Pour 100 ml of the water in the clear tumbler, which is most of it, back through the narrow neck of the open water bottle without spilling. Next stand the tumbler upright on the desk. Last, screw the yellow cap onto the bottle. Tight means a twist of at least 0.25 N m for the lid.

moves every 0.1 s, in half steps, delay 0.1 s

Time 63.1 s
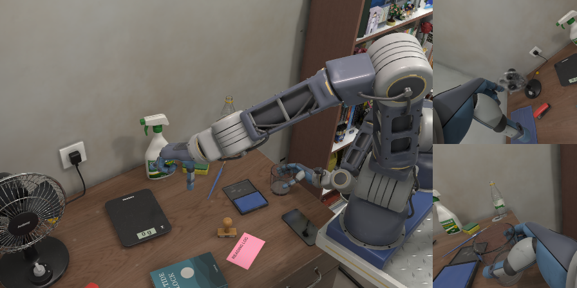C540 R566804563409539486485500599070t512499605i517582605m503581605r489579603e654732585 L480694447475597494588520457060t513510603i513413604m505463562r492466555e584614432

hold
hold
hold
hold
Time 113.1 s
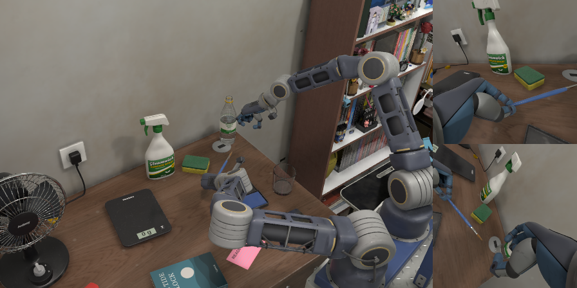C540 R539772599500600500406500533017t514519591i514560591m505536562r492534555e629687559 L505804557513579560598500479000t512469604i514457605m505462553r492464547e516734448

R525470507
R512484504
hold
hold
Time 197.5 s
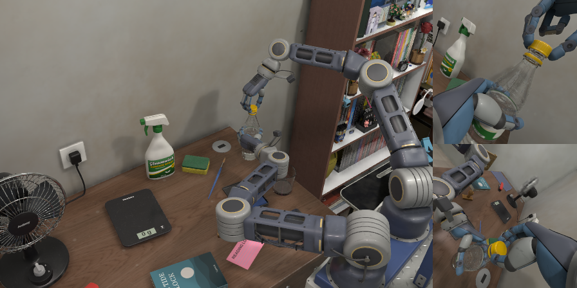C540 R538751596499600500417499444024t513521604i520557605m504557605r492537547e631709578 L538780600514513598599500486043t512493605i517438605m503438605r490436602e520767480

R502506499 Lt501488500
R502506499
R502506499
hold
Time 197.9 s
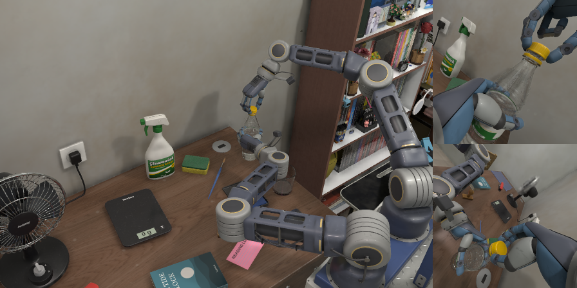C540 R538752596499600500417499444023t513521604i520557605m504557605r492537547e632709578 L538780600514513598599500486042t511493605i517438605m503438605r490436602e520767480

R502498499 L502496499
hold
hold
Rt502519494
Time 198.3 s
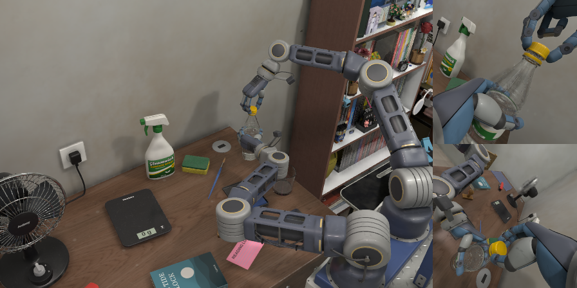C540 R538752596499600500417499444023t513521604i520557605m504557605r492537547e631709578 L538780601514512598599500486042t512493605i517438605m503438605r489436602e520767480

hold
hold
R503498498500520500500
R503498498500544500500
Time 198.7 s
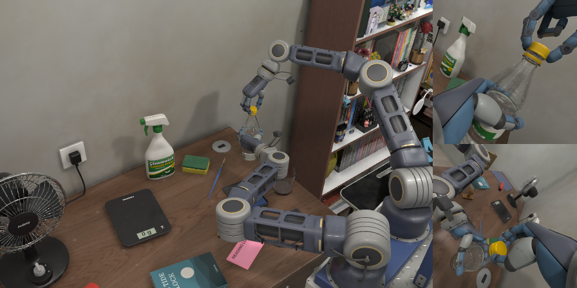C540 R538752596499600500416499446024t513521604i520557605m504557605r492537547e633708577 L538780601514512598599500486042t512493605i517438605m503438605r489436602e520767480

R503498498500570500500 L500496497
R500500497500588500500
R500500497498596501500
R502502496498596501500
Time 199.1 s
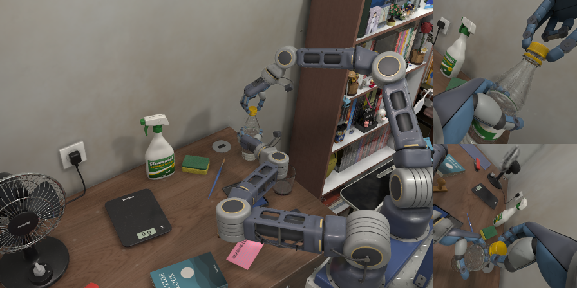C540 R538752595499600500400499498024t512521604i520556605m504557605r492537547e638690565 L538780600514512598599500485043t512493605i517438605m503438605r490436602e520767480

R503500498499592498500 Lt502488500i499507499m501505499
R502498499499588498500
R500498497500584500500
R502498496500582500500e433480418
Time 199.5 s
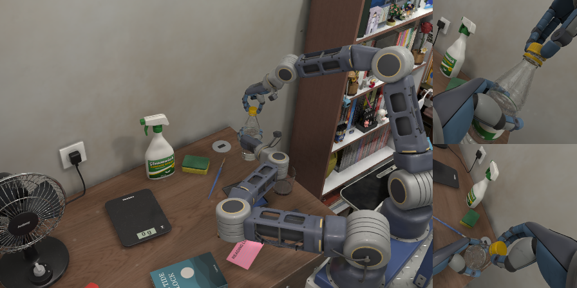C540 R538753596499600499421500561024t512521604i520557605m504557605r492537547e624675541 L539780600514512598599500485042t511493605i517438605m504438605r490436602e520767480

R500498497500584500500
R499500498499592498500
R498500497499596498500 Lt504488500i500506499
R500500497499598498500
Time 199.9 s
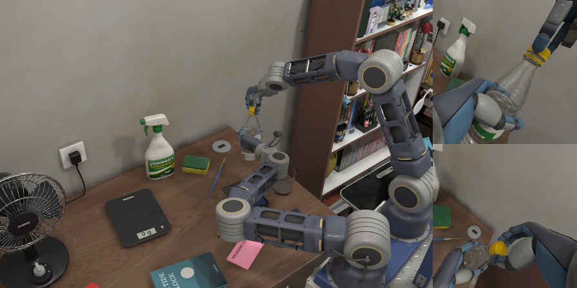C540 R538752596498600499475500597024t512521604i520557605m504557605r492537547e610677530 L538780600514512598599500486043t511493605i517438605m504438605r490436602e520767480

R500500497499598498500
R499500496499598498500
R499500496499590498500
R500500497500572500500
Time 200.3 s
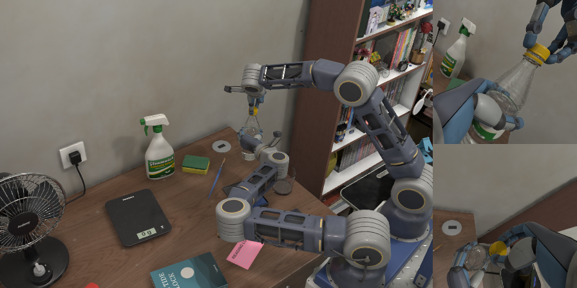C540 R538753595498600500545501589024t512521604i520557605m504557605r492537547e595687530 L538780600514512598599500486042t513493605i517438605m504438605r490437602e520767480

R502498496500548500500
R502498496499522498500
hold
hold
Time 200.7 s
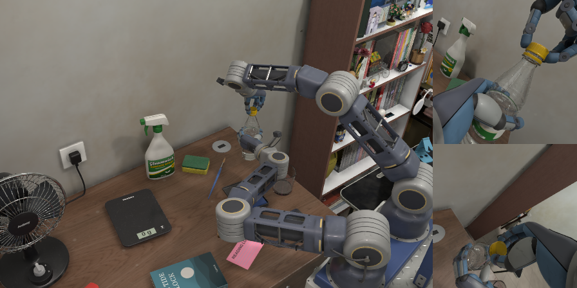C540 R538753595499600500570501572024t513520604i520557605m504557605r492537547e590693531 L538780600514512598599500486042t513493605i517438605m504438605r490437602e520767480

Rt502517496i499490497m501492498 Lt502487500i500507499
Rt501507499i499496499m500497499 Lt502482499i500509498m500507498r500507499
Rt500499500i500501500m500501500 Lt502479498i500513498m500509498
Rt500498500i500503500m499503500 Lt503476496i500515497m500513497
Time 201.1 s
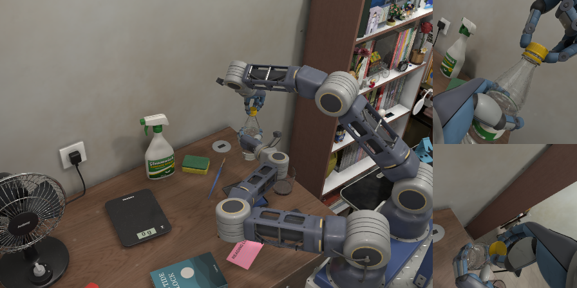C540 R538753595499600500569501572025t513519605i520556605m504557605r492537547e590693532 L538780600514512598599500486041t513492605i517439604m504439605r490437603e520767480

Rt500496499i500505500m500505500 Lr501508498
Rt500491500i500511500m500511500r500499503
Ri499510500m501508500r500497505
Rt500495500i500506500r500498506
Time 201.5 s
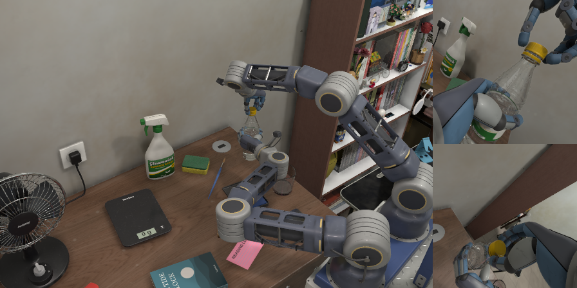C540 R538753595499600500569501572034t513515604i520562605m504562605r492536547e590693532 L538780600514512598599500486036t514489604i517440604m504441606r490439602e520767480

Rt500499500r500498505 Lt500479497
Rr500500504
hold
R503498500501484502500r500500502
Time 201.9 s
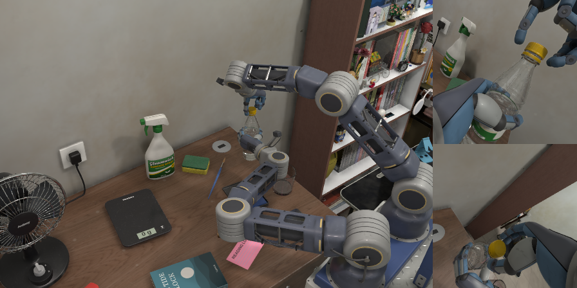C540 R538753595499600500569501572045t513511604i520568605m505567605r492534554e590693532 L538780600514513598599500486036t514489604i517440604m504442606r490439602e520767480

R503498500501462502500e531468495
R504498499500436500500
R504498499500414500500
R502498499501402502500 Lt499479497
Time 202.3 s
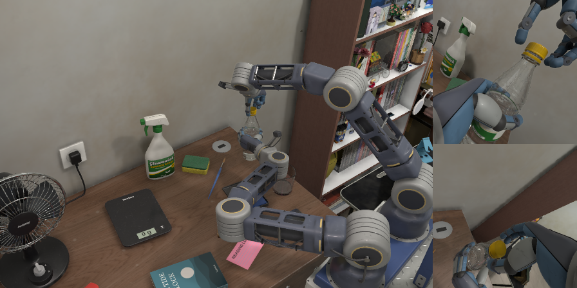C540 R538753595499600499540501592044t513511604i520568605m505567605r492534555e600683529 L538780600514513598599500485036t514489604i517440604m504442606r490439602e520767480

R503498500503400500500
R503498500503400500500
R502496499501402502500
R502498499501406502500
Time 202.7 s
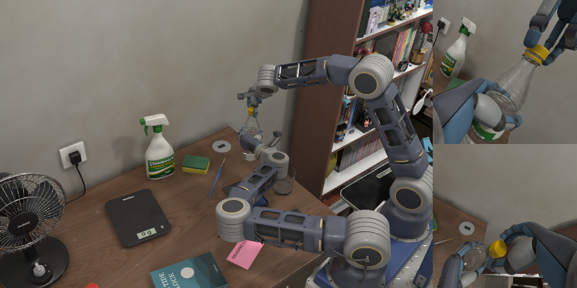C540 R538753595499600500475500597044t513511604i520568605m505567605r492534555e612676530 L538780600514513598599500486036t513489604i517441604m504442606r490439602e520767480

R500498500500412500500
R501498502500416500500e571522594
R501498502501416502500
R501496502500418503500
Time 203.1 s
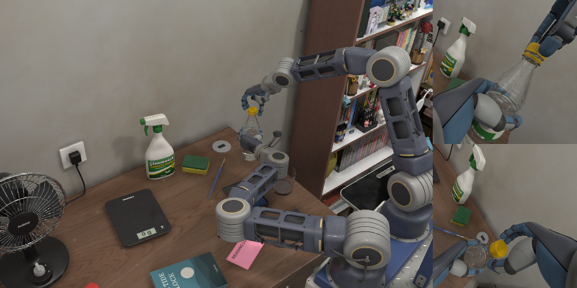C540 R538753595500600500420500560044t513511604i520568605m505567605r492534555e626676544 L538780600514513598599500486036t512489604i517441604m504442606r490439602e520767480

R500496500498428501500
R501496502500446500500
R500496500501470502500
hold
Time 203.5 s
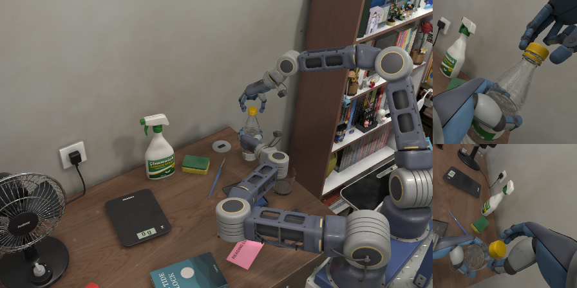C540 R538753596499600500401499510044t513511604i520568605m505567605r492534555e637689564 L538780600514513598599500486036t512489604i517441604m504442606r490439602e520767480

hold
hold
hold
R502498499
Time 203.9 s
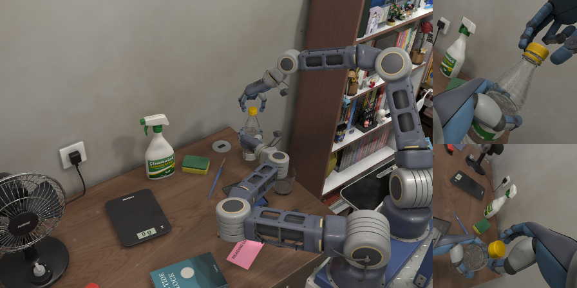C540 R538753596498600500400498508044t513511604i520568605m505567605r492534555e637689564 L539780601514513598599500485036t512489604i517441604m504442606r490439602e520767480

L498498497
hold
hold
Rt500501500i500499500m501499500 L502496499
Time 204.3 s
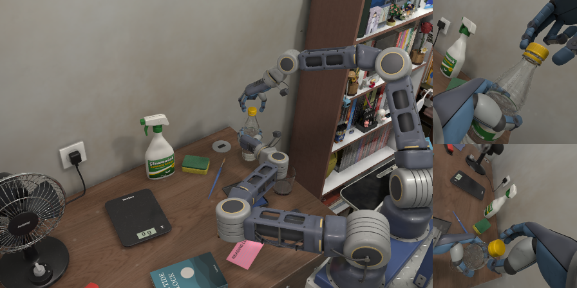C540 R538753596498600500400498508044t513511604i520568605m505567605r492534555e637689564 L538780600514513598599500486036t512489604i517441604m504442606r490439602e520767480

R502500496t500512500i500488500m501488500
hold
R503498498t500512500i500487500m500488500
Rt500510500i499496500
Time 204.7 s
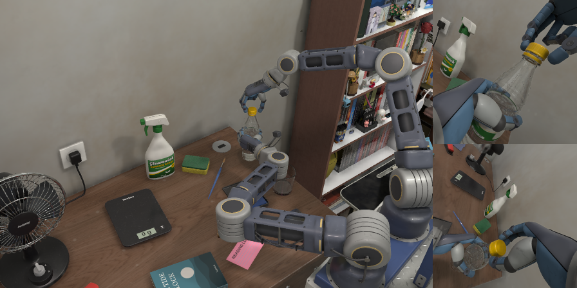C540 R538753596499600500400499508029t513518605i520560606m506559605r492534555e638689564 L538780600514513598599500486036t512490604i517441604m504442606r490439602e520767480

Rt501507498i499495498m499496498r500500499
Rt502517494i498491497m499493496r500500498
Rt502525490i498487495m499488494
R502498499500504500500t502524491i498488496m500489495r500500497
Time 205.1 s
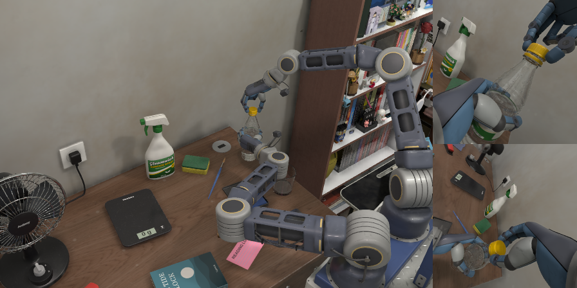C540 R538753596499600500400499508024t513520604i520558605m505557605r492534554e638689564 L538780600514513598599500486036t512490604i517441604m504442606r490439602e520767480

R502498499500520500500t502524492i498486496m500488496
R500498497500540500500r500500498
R502498496499562498500r500500498
R503500498499576498500 Lt502479497i501512498
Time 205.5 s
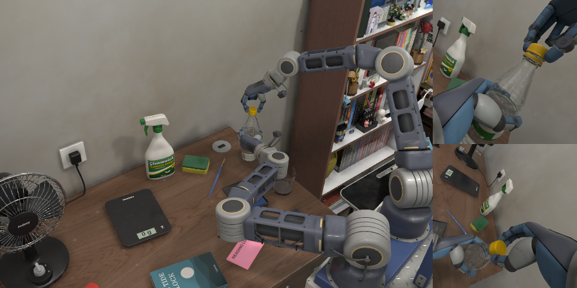C540 R538753596499600500404499529024t511521604i520557605m505557605r492534552e633681554 L538780600514513598599500486036t512490604i517441604m504442606r490439602e520767480

R503498498500582500500r500500498
R503498498500582500500e431474409
R503496498500584500500r500501498
R502498499500588500500
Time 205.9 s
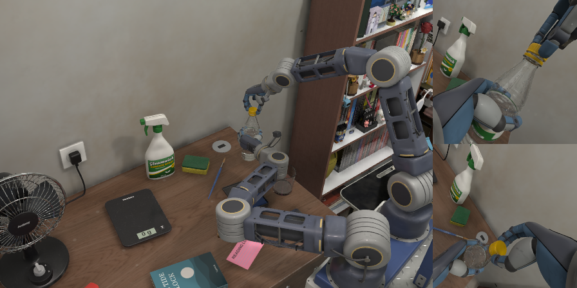C540 R538753595499600499438500578023t511521604i520557605m505557605r492534550e619675534 L538780600514512598599500485036t512490604i518441605m504442606r490439602e520767480

R500498497500590500500
R500500497499586498500t505525491r500501498
R502500499499574498500
R502498496500560500500
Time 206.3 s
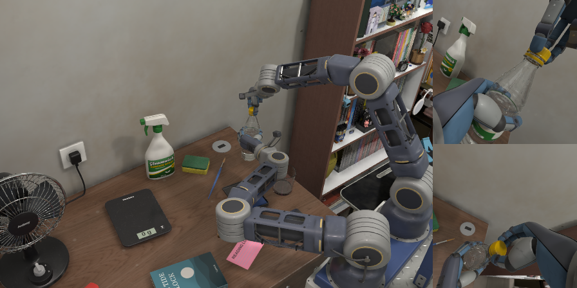C540 R538753595498600499497501600023t511521604i520557605m505557605r492535548e606679528 L538780600514512598599500485036t512490604i518441605m504442606r490439602e520767480

R502498496500550500500 Lt503478497i499511497
R500498497499544498500
R502500499499542498500t509524492m499486495r500501500e468528513
R500500497500542500500
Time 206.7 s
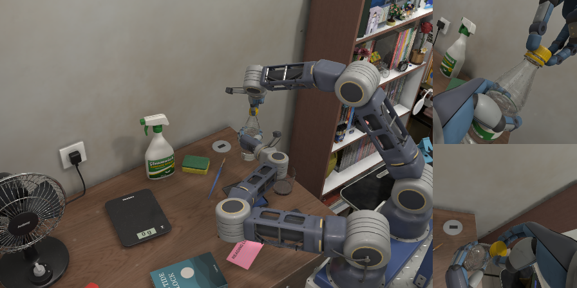C540 R538753595499600500533501594023t507521604i521556605m506557606r492535547e598684528 L538780600515513598599500485035t511490604i518442604m504443606r490439602e520767479

R503498498500538500500t512525492m499486494
R502498496499530498500
R502498499497518500500 Lt505478497i500510498m500510496
Rt514525491
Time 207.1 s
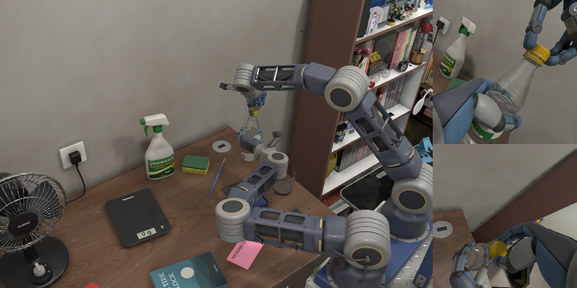C540 R538753595499600500553500585022t506521604i521556605m505557605r492536547e594687529 L538780600515513598599500485035t512490603i517442604m504443606r490439602e520767479

R503498498500502500500
Rt516525491
Rt514523493i497489497m500488496
R502498499500492500500t507510498i499495499m500495498
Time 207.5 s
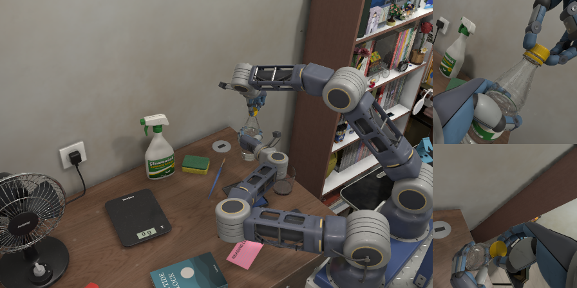C540 R538753595499600500555501583022t506521604i521556605m505557605r492536547e594688530 L538780600515512598599500485035t512490603i518441605m504443606r490439602e520767479

R502498499500476500500t499500500i500501500m500501500
R503498498500478500500t499497500i500502500m499503500
R503498498500490500500t499496500i500504500m500504500
R502498499t502489500i500511500m500511500r500499503
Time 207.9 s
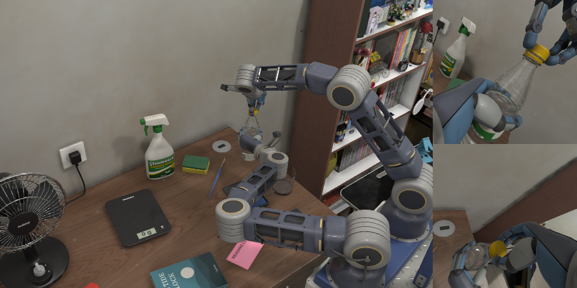C540 R538753595499600500545500589026t506519604i521558605m505558605r492536547e596685529 L538780600515512598599500485035t513490604i518441605m504443606r490439602e520767480

Rt504491500i499511500m500509500r500498505
R502492499t505494501i499507500m500506500r500498505
R502484499r500499505
R502472499t503500500i499499500r500499504
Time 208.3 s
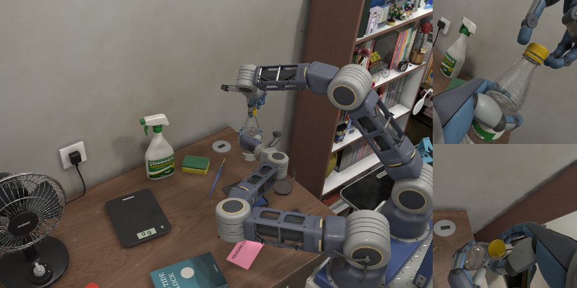C540 R538752595499600500544500590045t510510604i521568605m505568605r492534552e597685528 L538780600514513598599500486035t514490604i518441605m504443606r490439602e520767480

R503464500t502501500
R502464499
R502472499r500500501
R502482499 Lt501479498
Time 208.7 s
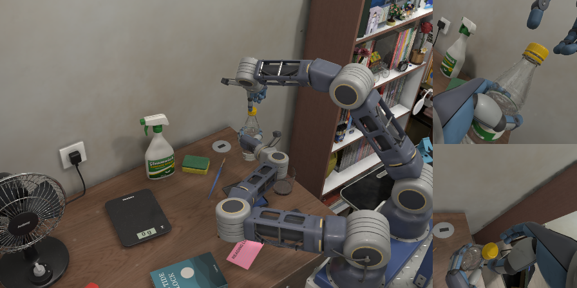C540 R538746595499600500544500590044t512511604i520568605m505568605r492534555e598684528 L538780600514513598599500486035t514490604i518441605m504443606r490439602e520767480

hold
hold
hold
hold
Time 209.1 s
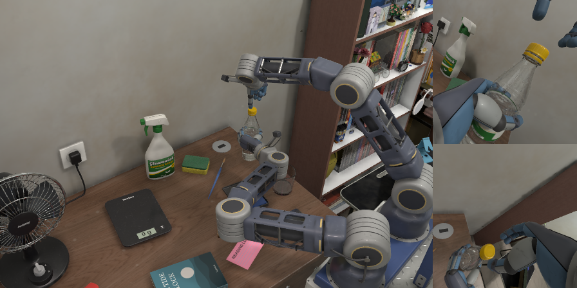C540 R538744595499600500544500590044t512511604i520568605m505568605r492534555e598684528 L538780600514513598599500486036t514490604i518441605m504443606r490439602e520767480

R512496499 L496498508
R523492501 L489498522
R541486503 L481500543
R558482503 L471502559499500498500
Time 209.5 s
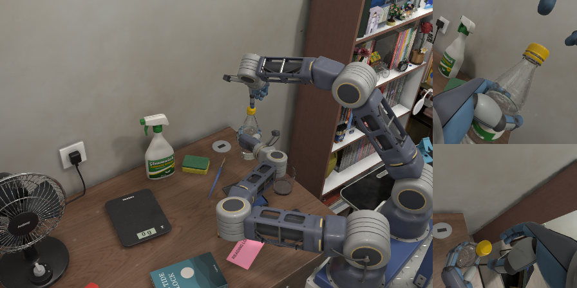C540 R542743595499600500544500590044t512511604i520568605m505568605r492534555e602681527 L536781604514512598599500485036t514490604i518441605m504443606r490439602e521766483

R573476503 L463502572
R579474505 L459502578502500499500e526506555
R578474507 L461506576e529512553
R567478505 L463514570
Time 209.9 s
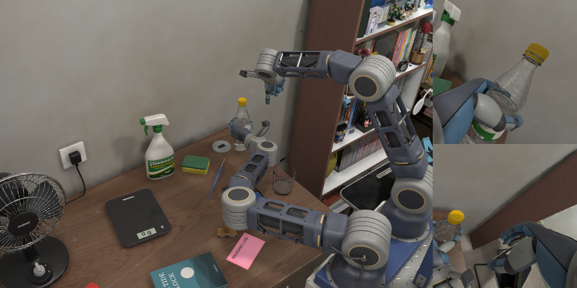C540 R557739597499600500544500590044t512511604i520568605m505568605r492534555e614673524 L528782620515512598599499485036t513490604i518441605m504443606r490439602e526767495

R546484502 L468518559t501478497m500510495
R527490500 L476524549
R514494500 L481528535499500498500
L487526524
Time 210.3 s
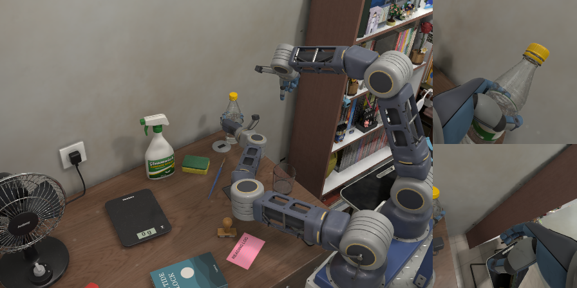C540 R565736597499600500544500590044t512511604i520568605m505568605r492534555e618671522 L522786632515512598599499485035t513490604i518441605m504443605r490439602e531769502

L494520512
L501516504
L500510500
L500504497
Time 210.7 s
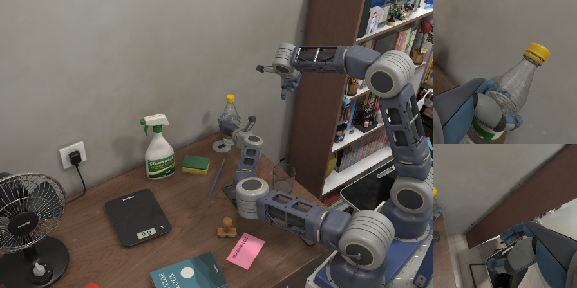C540 R566736597499600500544500590044t512511604i520568605m505568605r492534555e618670522 L520792635515512598599498485035t513490604i518441605m504443605r490439602e535772506

L500500497
hold
hold
L502496499
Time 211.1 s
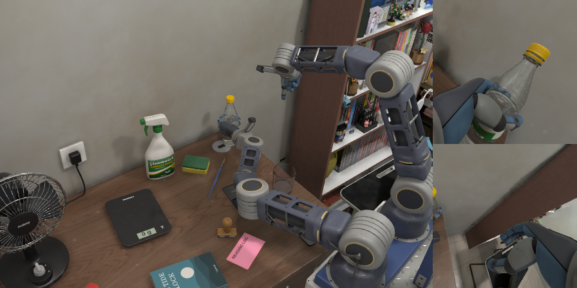C540 R566736597499600500544500590044t512511604i520568605m505568605r492534555e618670522 L520792635515512598599498485035t514490604i518441605m504443605r490439602e535772506

hold
hold
Lt499478497
hold
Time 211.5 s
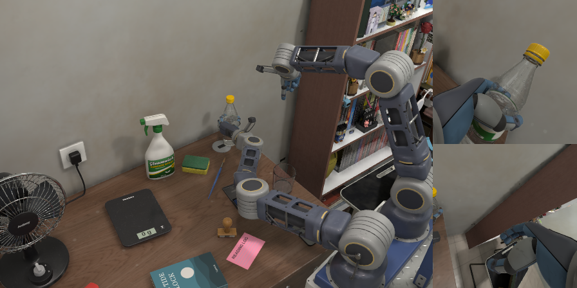C540 R566736597499600500544500590044t512511604i520568605m505568605r492534555e618670522 L520792635515512598599498485035t514490604i518441605m504443605r490439602e535772506

hold
hold
hold
Lt500485499i500508499m500507497r500504499
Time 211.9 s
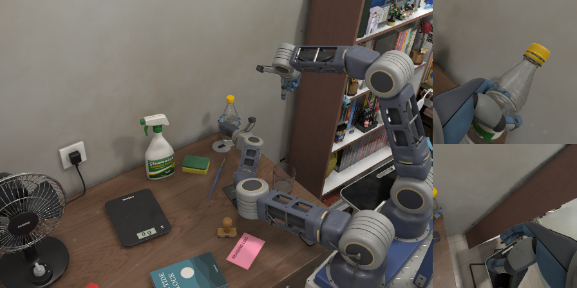C540 R566736597499600500544500590044t512511604i520568605m505568605r492534555e618670522 L520792635515512598599498485035t512490604i518441605m504443605r490439602e535772506

L502498499t500496500i500502500m500502499r500501500
Lt500501500i500499500m500499500r500499500
Lt500503500i500497500m500497500r500497500
Lt500503500i500494500m500494500r500494500
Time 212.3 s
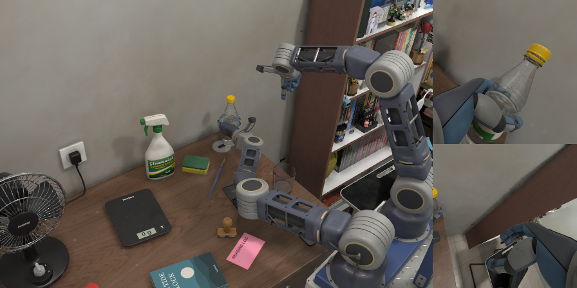C540 R566736597499600500544500590044t512511604i520568605m505568605r492534555e618670522 L520792635515512598599498485040t512493604i518439605m504441605r490438602e535772506

Lt500515500i500479500m500477499r500480500
Lt501521498i500474499m500473500r500478500
Lt501521496i500480499m500477499
Lt501514494i500492499m500490499
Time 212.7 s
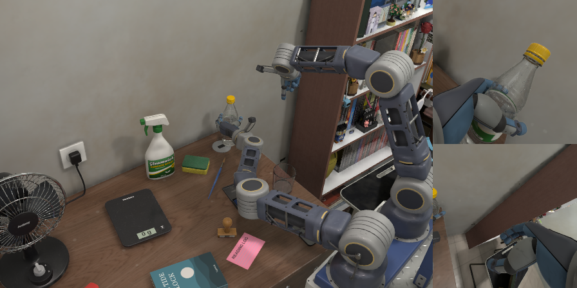C540 R566736597499600500544500590044t512511604i520568605m505568605r492534555e618670522 L520792635515512598599498485071t512506604i518421606m504423606r490421603e535772506

Lt501506496m500499499
L499498496t502501498i500501500m500501500
L499498488t501497501i500501501
L496498476t499494503
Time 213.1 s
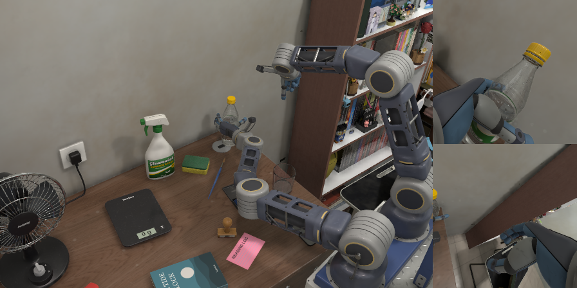C540 R566736597499600500544500590044t512511604i520568605m505568605r492534555e618670522 L520792635515512598599498485081t514518599i518413605m504413605r490414602e534772505

L495496457t500494504
L492490440t500492504
L490480426t501493503
L491472421t500495502
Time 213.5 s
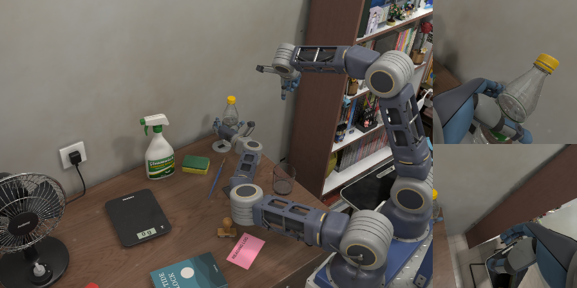C540 R566736597499600500544500590044t512511604i520568605m505568605r492534555e618670522 L519792626515512598599498485081t514513602i518414605m504413605r490414602e529772498

L490464424t498497501
L492462432e470482436
L494470453
L497480471
